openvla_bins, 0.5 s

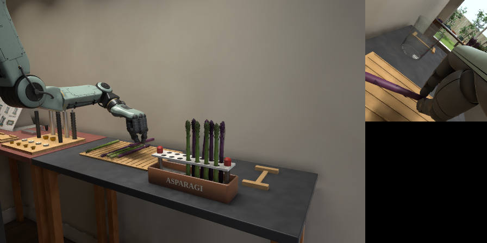R -172 76 1073, 24 97 1, 85 -20 -50, 0, tips 18 44 148, 22 68 150, 8 54 78, -14 51 69. Base. Camera 354, 0 -98 -18

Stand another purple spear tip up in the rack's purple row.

153 117 95 89 95 77 0 128 128 128 128 128 128 128 128 128 128 128 128 128 128 128
